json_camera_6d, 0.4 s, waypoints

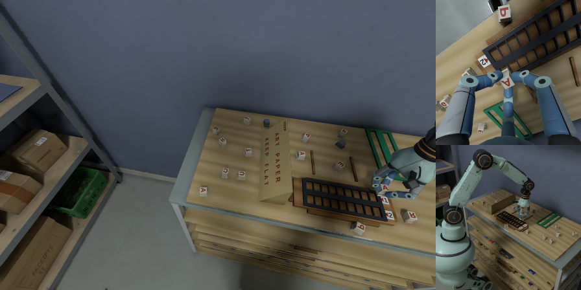R 480 123 581, -9 69 72, -31 -71 64, 20, tips 0 -20 146, 13 7 145, -17 9 146. Base. Camera 1489, 0 -62 -78
{"arm": {"position": [0.480, 0.123, 0.581], "rotation": [-0.948, 0.164, -0.273, -0.306, -0.706, 0.638], "gripper": 0.020, "thumb": [0.000, -0.020, 0.146], "index": [0.013, 0.007, 0.145], "middle": [-0.017, 0.009, 0.146]}, "base": [0.000, 0.000, 0.000]}

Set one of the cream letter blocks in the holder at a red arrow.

{"arm": {"position": [0.485, 0.127, 0.585], "rotation": [-0.948, 0.160, -0.275, -0.304, -0.709, 0.637], "gripper": 0.004, "thumb": [0.000, -0.012, 0.143], "index": [0.012, 0.006, 0.145], "middle": [-0.011, 0.002, 0.142]}, "base": [0.000, 0.000, 0.000]}
